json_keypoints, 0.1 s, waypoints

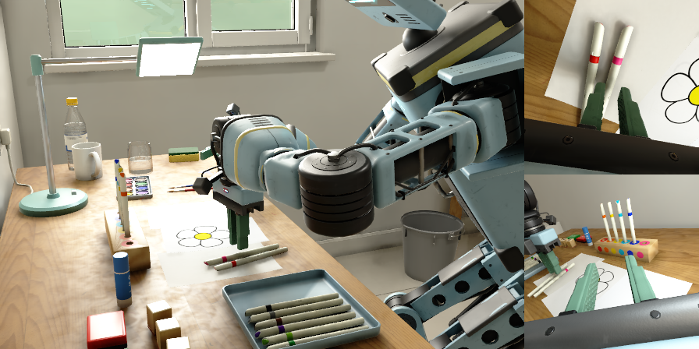R 600 -67 129, 41 91 -6, 91 -41 -1, 34. L 501 211 36, -1 -1 -100, 62 -78 0, 18. Base. Camera 363 1164 461, 9 -95 -29, -100 -9 -1
{"right": {"points": [551.1, -176.1, 135.9, 575.0, -55.6, 129.0, 624.7, -77.8, 128.4]}, "left": {"points": [501.8, 212.3, 156.3, 512.7, 196.3, 36.4, 489.1, 225.9, 36.3]}, "base": [0.0, 0.0, 0.000]}

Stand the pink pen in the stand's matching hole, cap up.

{"left": {"points": [501.9, 212.3, 151.4, 512.3, 196.0, 31.4, 489.5, 226.2, 31.3]}}
